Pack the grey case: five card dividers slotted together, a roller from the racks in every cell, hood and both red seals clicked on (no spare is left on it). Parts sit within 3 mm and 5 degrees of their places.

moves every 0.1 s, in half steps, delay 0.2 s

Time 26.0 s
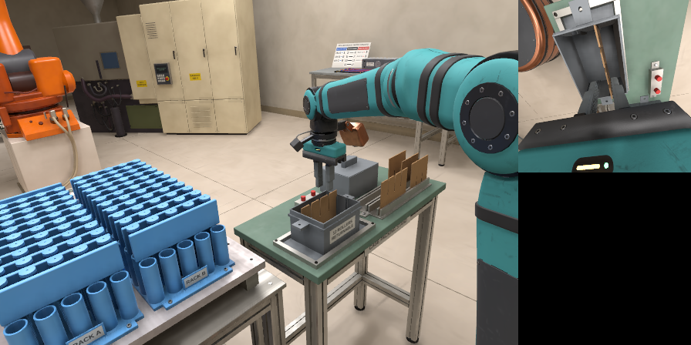C523 R541605470501600500434500575024

R628504555
R628506558
R630506560
R628506558
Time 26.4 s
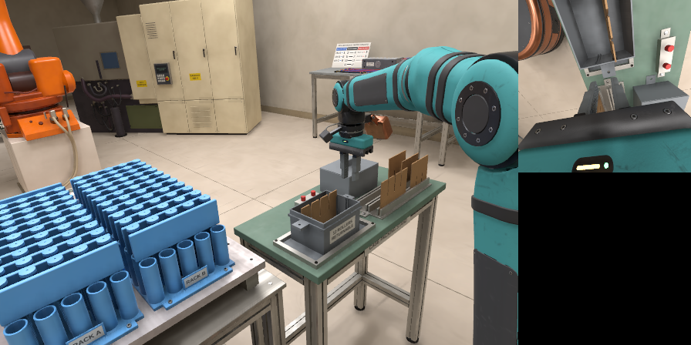C523 R561605480500600500434500575024

R630506557
R618504552
R598504544
R566502528
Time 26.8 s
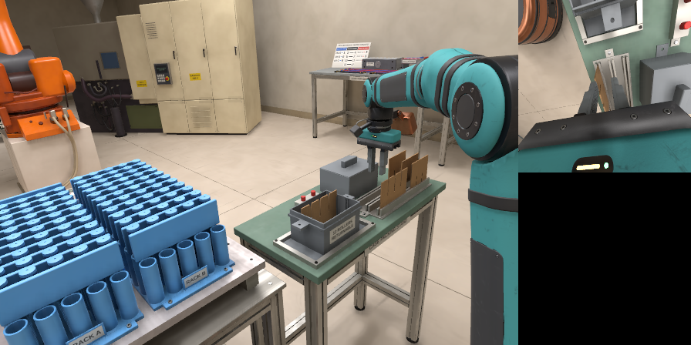C523 R584607490500600500434500575024

R536498514
hold
hold
hold
